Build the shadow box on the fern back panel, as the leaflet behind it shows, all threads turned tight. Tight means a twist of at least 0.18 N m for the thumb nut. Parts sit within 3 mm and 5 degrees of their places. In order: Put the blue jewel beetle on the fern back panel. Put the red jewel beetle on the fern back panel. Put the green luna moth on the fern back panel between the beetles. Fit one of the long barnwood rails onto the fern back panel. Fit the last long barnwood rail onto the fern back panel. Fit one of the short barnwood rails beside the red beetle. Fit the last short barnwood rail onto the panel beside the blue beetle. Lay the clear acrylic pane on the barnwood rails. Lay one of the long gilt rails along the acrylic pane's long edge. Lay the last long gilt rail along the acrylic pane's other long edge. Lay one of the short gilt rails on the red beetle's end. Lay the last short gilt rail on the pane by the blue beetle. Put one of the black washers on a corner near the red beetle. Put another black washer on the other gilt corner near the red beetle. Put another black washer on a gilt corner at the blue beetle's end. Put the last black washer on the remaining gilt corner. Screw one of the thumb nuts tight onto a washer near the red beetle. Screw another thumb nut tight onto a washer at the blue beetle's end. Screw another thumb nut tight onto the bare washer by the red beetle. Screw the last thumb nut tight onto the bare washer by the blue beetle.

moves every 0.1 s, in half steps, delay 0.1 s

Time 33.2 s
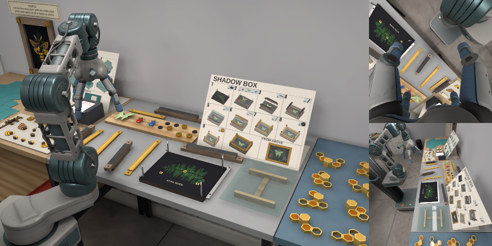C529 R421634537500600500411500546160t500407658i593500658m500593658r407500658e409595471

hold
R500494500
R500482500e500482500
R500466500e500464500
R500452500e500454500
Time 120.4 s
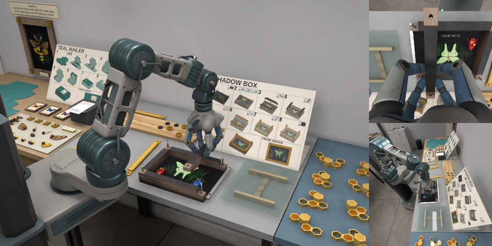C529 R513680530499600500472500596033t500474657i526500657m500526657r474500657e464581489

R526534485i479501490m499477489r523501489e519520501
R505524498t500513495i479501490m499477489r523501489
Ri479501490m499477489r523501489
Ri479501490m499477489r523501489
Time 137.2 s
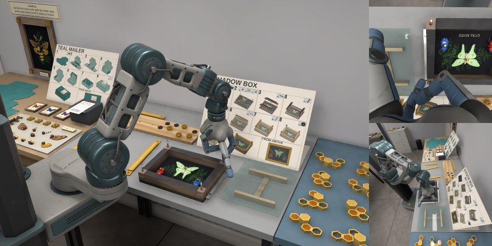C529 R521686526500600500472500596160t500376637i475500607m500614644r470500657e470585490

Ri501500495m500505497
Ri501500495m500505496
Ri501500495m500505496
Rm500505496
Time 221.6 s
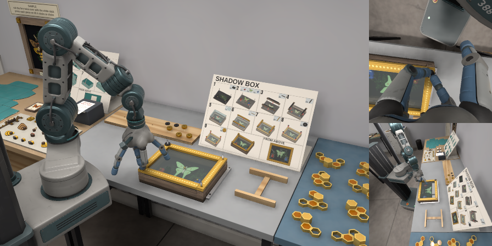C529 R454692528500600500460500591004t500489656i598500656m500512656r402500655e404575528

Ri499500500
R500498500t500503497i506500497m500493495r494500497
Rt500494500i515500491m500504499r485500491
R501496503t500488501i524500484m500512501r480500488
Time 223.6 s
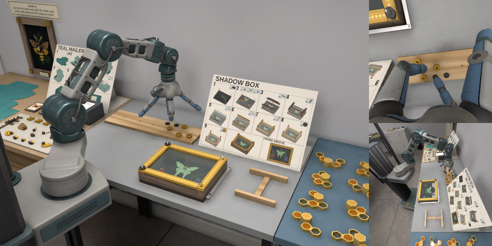C529 R479685611499600499485501599029t500476657i624500638m500524657r376500638e430593562

R523528565503508499500
R513536531
R507526509
hold
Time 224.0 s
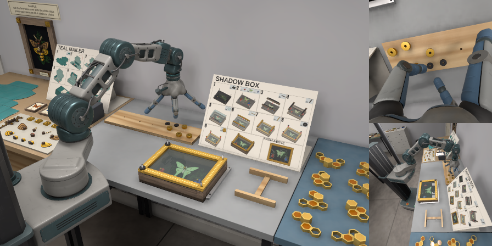C529 R482691623500600499490500599029t500476657i624500638m500524657r376500638e437603571

hold
hold
R501518498e498514504
R501536498
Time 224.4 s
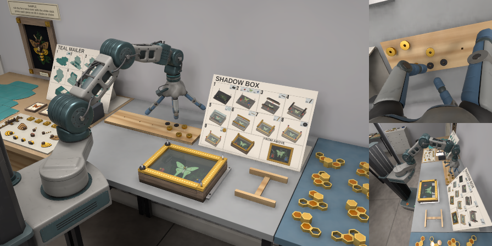C529 R483692623500600500490500599029t500476657i624500638m500524657r376500638e438604572

R500544500
R502540501
R501532498
R500522500
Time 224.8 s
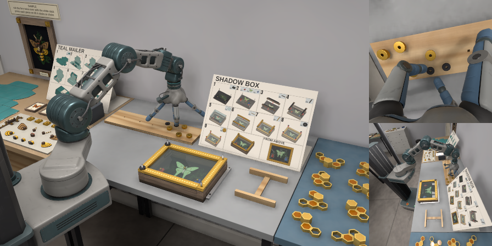C529 R483701623500600500490500599029t500476657i624500638m500524657r376500638e438609573

R500512500
hold
hold
hold
R500500500t500505500m500496500
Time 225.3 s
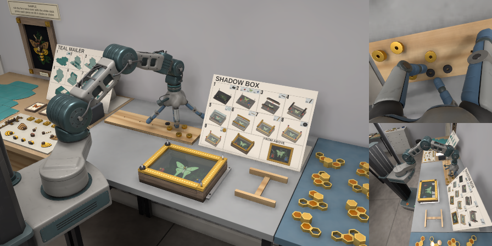C529 R483703623500600500490500599029t500476657i624500638m500524657r376500638e439609573

R500502500
Rm500496500
Rt500505500m500495500
Rt500505500
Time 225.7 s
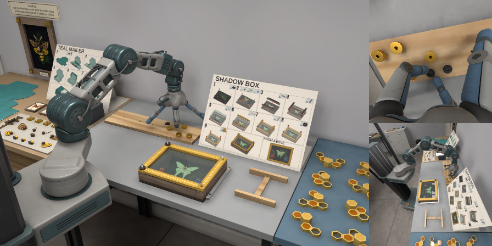C529 R483703623500600500490500599020t500481657i624500638m500520657r376500638e439609574

Rt500505500m500495500
Rt500505500m500495500
Rt500501500m500499500
Rt500503498i499500501m500494497r501500501
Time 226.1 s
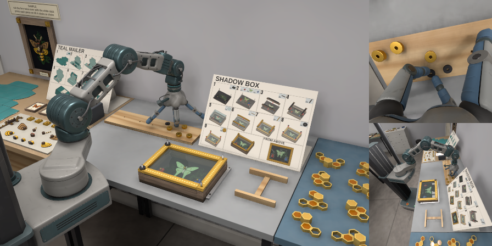C529 R483703623500600500490500599012t500486658i624500638m500517658r376500638e439609574

Rt500504497i497500503m500493496r504500503
Rt500505497i495500504m500491496r505500504
Rt500505498i495500505m500493497r506500505
R500496500i494500505m500494497r507500505
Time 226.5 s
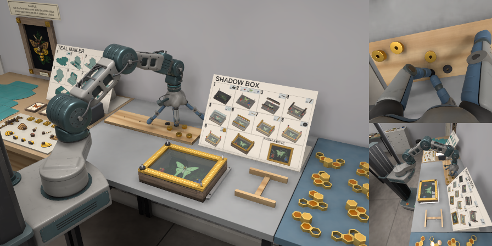C529 R483703623500600500490500599004t500489655i620500641m500512655r380500641e439609574

R501486498t500505498i493500505m500493496r507500505
R500464500i494500505m500491496r507500505
R498442495t500506497i494500505m500490495r507500505
R492422477t500507496i493500505m500489494r507500504
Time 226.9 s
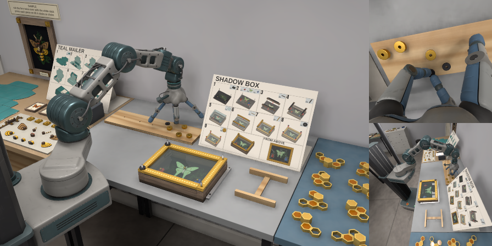C529 R483698623500600500490500599003t500489656i614500647m500512656r387500647e438608573

R485414451i496500503r507500504
R474434414r507500504
R467466385i499500501r505500503
R473488370i501500500r505500503e449448430
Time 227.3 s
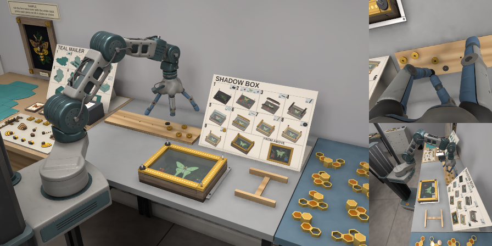C529 R479683610500600501490499599003t500489656i609500650m500512656r395500652e432595564

R491498369r505500503
R521500373497502501500
R555502380r504500502
R582502393
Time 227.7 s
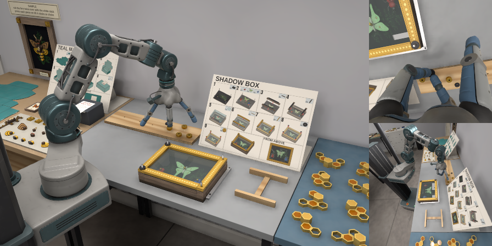C529 R480682583500600501490499600003t500489656i609500650m500512656r401500655e424585550

R595502405
R601500410498502499500
R603500410
R603500410500502500500e571524468
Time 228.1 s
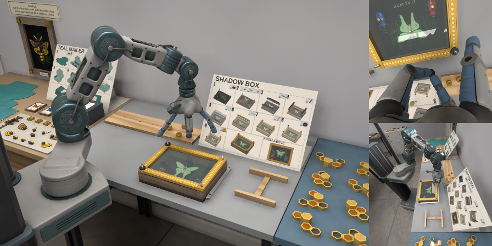C529 R500682563500600500491500600003t500489656i609500650m500512656r402500655e436586543

R601500411500502500500
R595502415
R585504424498502499500
R561514445
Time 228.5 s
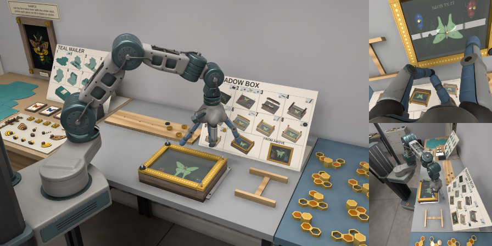C529 R521683545499600500492500600003t500489656i609500650m500512656r402500656e452591536

R536518469501502498500
R516514487
hold
hold
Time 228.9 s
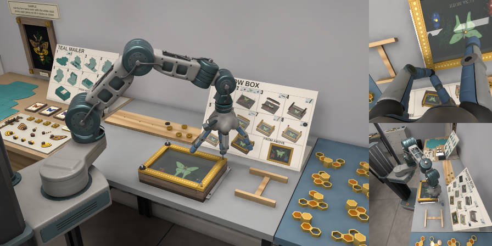C529 R528685538500600500493500600003t500489656i609500650m500512656r402500656e461594532

R499498502
hold
hold
R500508500
R500514500
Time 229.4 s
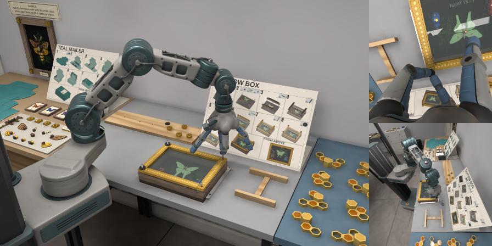C529 R528685539500600500493500600003t500489656i609500650m500512656r402500656e461594532

R500516500
R500512500
hold
hold
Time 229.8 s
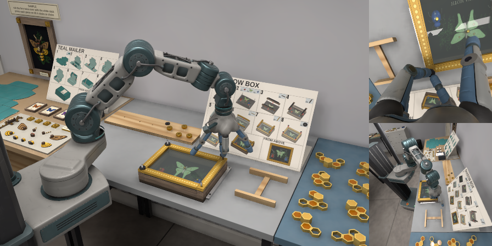C529 R528688539500600500493500600003t500489656i609500650m500512656r402500656e461595532

hold
R500508500
R500514500
R500518500
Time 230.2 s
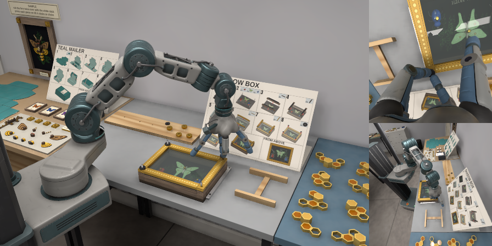C529 R528690539500600500493500600003t500489656i609500650m500512656r402500656e462596532

R498514499
R498510499
R500504500
hold
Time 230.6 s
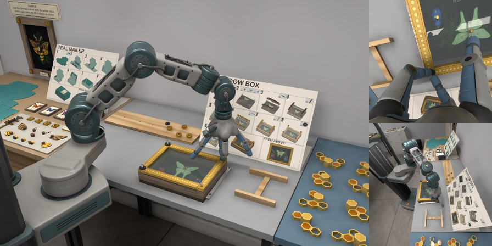C529 R527692538500600500493500600003t500490656i609500650m500512656r402500656e462596532

hold
Rt500505497i501500499m500491495r498500499
R500498500t500497499i506500496m500500498r488500494
Rt500489501i513500490m500509501r482500489
R499496502t500487502m500513502r480500487
R493478506500498500500t500489503i509500493m500513503r484500489
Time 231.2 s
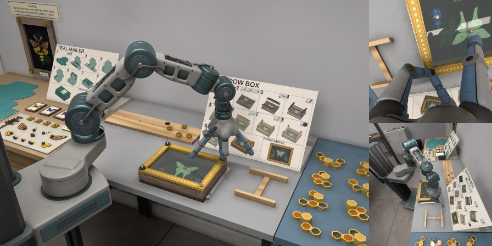C529 R527692539500600500493500600007t500486655i614500647m500513655r393500651e462596532

R479462515500494500500i505500495m500507501r490500492
R446466536500484500500r494500495
R416482559500474500500
R399492573500470500500e414474532
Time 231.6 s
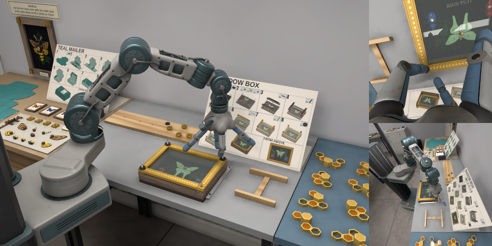C529 R522686542500600500488500599029t500476658i623500639m500524657r378500640e456592534

R393496577500468500500r499500499
R391500577499468502500
R395500578497468501500
R404500586499466502500
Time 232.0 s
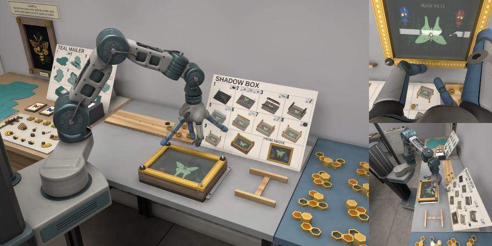C529 R500685558501600501465500594030t500476658i624500638m500524657r376500638e438587540

R413500596500464500500
R433500611500466500500
R451500620499466502500
R468500627499466502500
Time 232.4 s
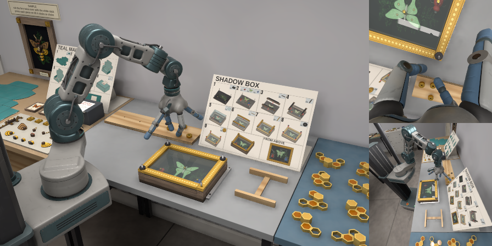C529 R482685578501600500443501582030t500476658i624500638m500524657r376500638e427585547

R478500629502468501500e506536561
R480500630502468501500
R480502628502468501500
R484508619502470501500
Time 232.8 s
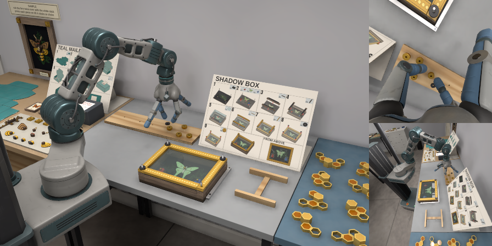C529 R476685606500600499425500566030t500476658i624500638m500524657r376500638e427592560

R486514602503474499500
R492526568503484499500
R498534532502492501500
R503526508
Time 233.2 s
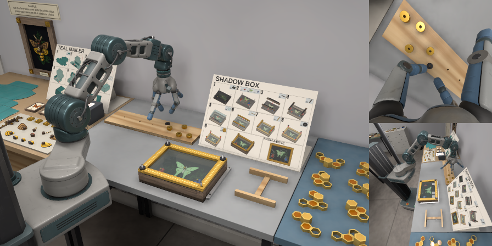C529 R472688627500600499414500551030t500476658i624500638m500525657r376500638e431601572

hold
hold
hold
R500518500
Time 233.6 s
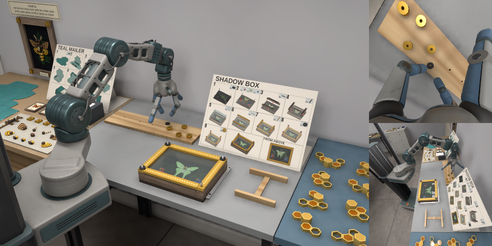C529 R473691628500600500413500550030t500476658i624500638m500525657r376500638e432603573

R500536500
R500544500
R500540500
R500532500
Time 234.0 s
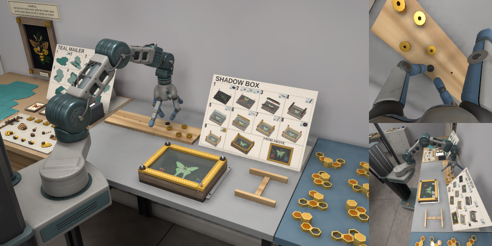C529 R473697628499600500413500550030t500476658i624500638m500525657r376500638e433605575

R500524500501500498500
R501512498
hold
hold
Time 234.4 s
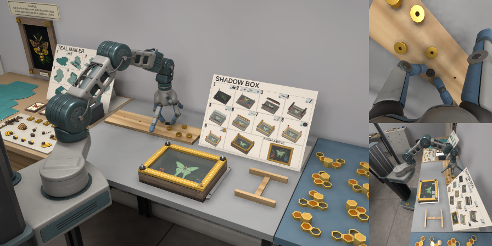C529 R473703628500600500413500550030t500476658i624500638m500525657r376500638e433607576

hold
R500500500t500506500m500496501
R500502500
Rt500506499m500496500e497506501
Rt500506500m500494500
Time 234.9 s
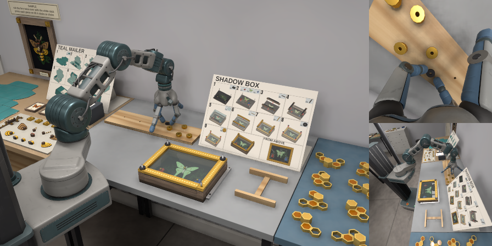C529 R473703628500600500413500550023t500480658i624500638m500522658r376500638e433607576

Rt500506500m500494500
Rt500505500
Rt500502499m500497499
Rt500505497i498500501m500492495r502500501
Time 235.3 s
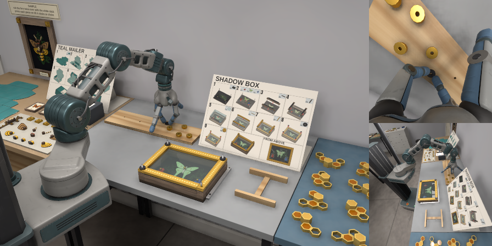C529 R473703628500600500413500550013t500486658i624500638m500518658r376500638e433607576

Rt500504497i496500503r504500503
Rt500505497i495500505m500492496r505500505
Rt500504499i494500505m500494498r506500505
R500500500t500504499i493500505m500493498r507500505
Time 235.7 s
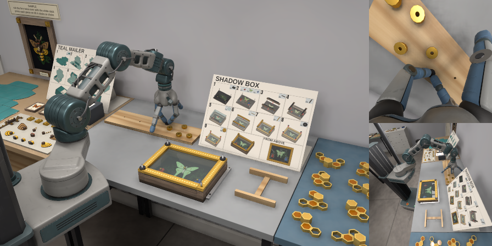C529 R473703628500600500413500550004t500489655i621500641m500513655r379500641e433607576

R500496500t500505498i493500505m500492497r507500505
R500488500t500505497i493500505m500491495r507500505
R500466500t500506496i493500505m500490494r507500505
R502444496t500507496i493500505m500489493r507500505
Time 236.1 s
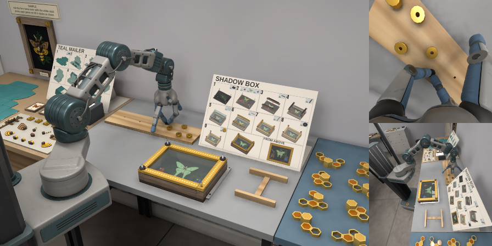C529 R473702628500600500413500550003t500490656i613500647m500512656r387500647e433607575

R506422479500502500500i493500504r507500504
R512412455i493500504r507500504
R522432420499506502500i494500503r506500503
R527464390499508502500i493500503r506500503e489454437
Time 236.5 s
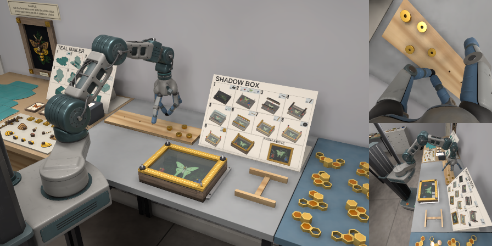C529 R474687623501600501414500551004t500490656i605500652m500512656r395500652e431598570

R534488374499508502500
R533496371498508499500i496500502r504500502
R533500371498508499500
R532502373498508499500
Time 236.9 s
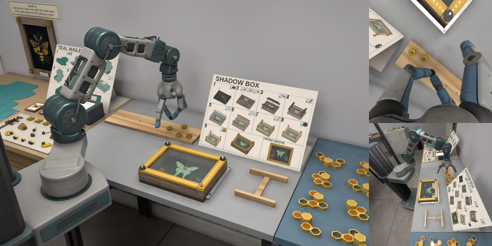C529 R480682599500600501417500556004t500490656i598500655m500512655r401500655e429589556

R532500373498508499500
R534500374497508501500
R535500372499508502500
R535500372500508500500
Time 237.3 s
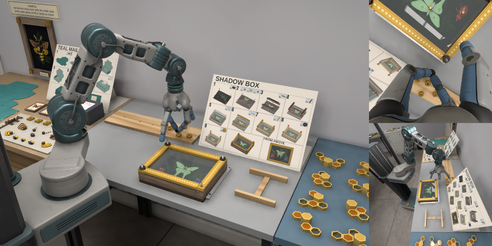C529 R487682572500600500420500561003t500490656i597500656m500512655r402500656e429583544

R532500373498508499500e513494458
R532500373497510501500e518500460
R532500373498510499500e521500459
R535500372500508500500e524498456
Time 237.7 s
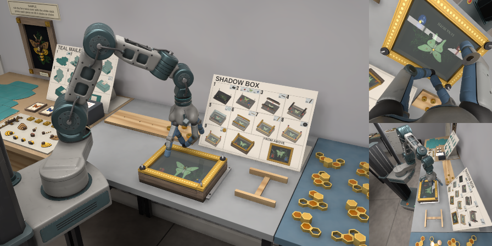C529 R495682541500600500425500566003t500490656i597500656m500512655r402500656e434581532

R534500374500508500500
R533500375498508499500
R530502383498508499500
R525504396500506500500
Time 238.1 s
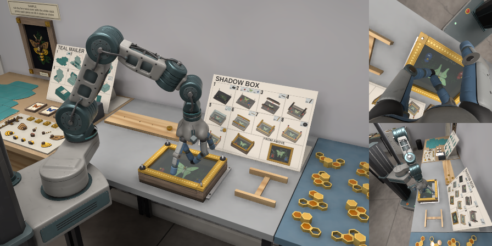C529 R502682518500600501428500570003t500490656i597500656m500512655r402500656e439582525

R518512423499506502500
R512518453
R505514483
hold
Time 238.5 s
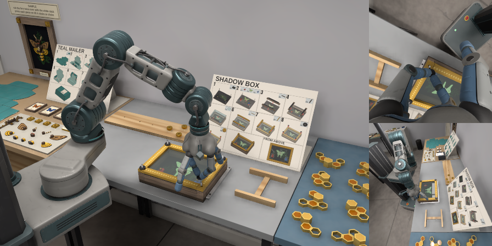C529 R506685501499600501431499572003t500490656i597500656m500512655r402500656e446584518

R500500500
hold
hold
R502506501
R504514502
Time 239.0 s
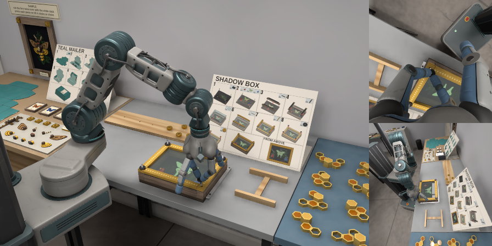C529 R506685500500600500431500572003t500490656i597500656m500512655r402500656e447584518

R502516501
R500512500
R500506500
hold
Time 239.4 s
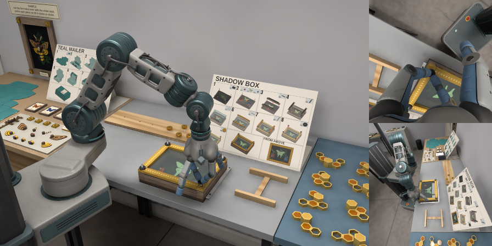C529 R506688500499600500431500572003t500490656i597500656m500512655r402500656e448585517

R500500500
hold
hold
R500508500
R500514500
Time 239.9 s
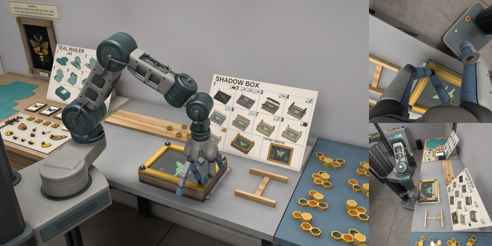C529 R507689500500600500431500572003t500490656i597500656m500512655r402500656e448585517

R500516500
R500516500
hold
hold
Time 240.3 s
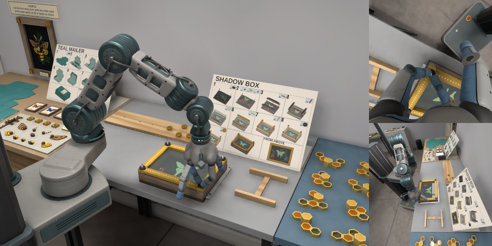C529 R507692500500600500431500572003t500490656i597500656m500512655r402500656e450586517

hold
Rm500489494
R500498500t500502498i507500497m500494496r494500497
Rt500493500i518500490m500504500r485500491
R500496500t500487502i520500487m500511502r480500488
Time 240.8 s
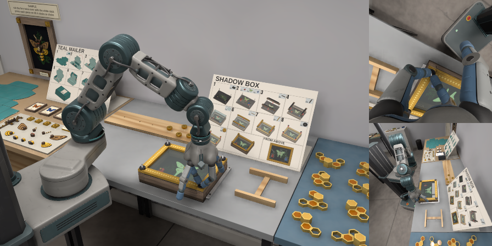C529 R507692500500600500431500572004t500490656i599500655m500512655r402500655e450586517

R500486500t500486502i519500486m500514503r482500488
R500474500t500492502i512500490m500510503r486500489
R500480500m500504501
R500492500i504500497
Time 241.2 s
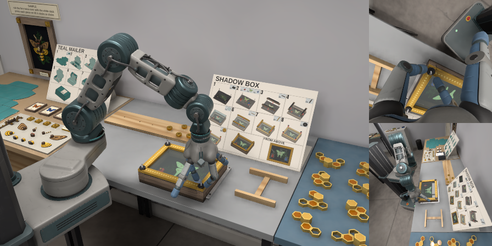C529 R507689500500600500431500572028t500476657i621500641m500523657r381500642e448585517

Rr498500498
hold
Rt500499500m500501500
Rt500490503i496500504m500510503r504500503
Rt500468506i486500510m500532506r513500510
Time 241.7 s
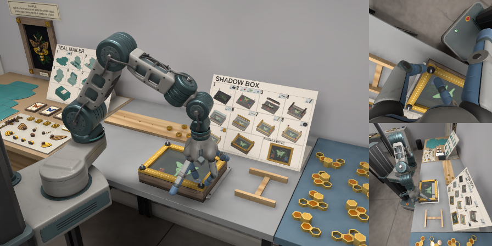C529 R507688500500600500431500572030t500475658i624500638m500525658r376500638e448584517

Rt500446503i476500516m500552504r523500516
Rt500444497i474500516m500558498r526500516
Rt500461494i481500511m500543494
Rt500481495i489500505r511500505
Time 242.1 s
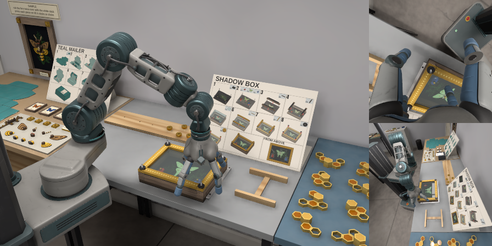C529 R507688500500600500431500572141t500418661i601500654m500577663r399500654e448585517

hold
hold
Rt500501498i502500498m500504497r497500497
Rt500511503i492500503m500491503r506500502
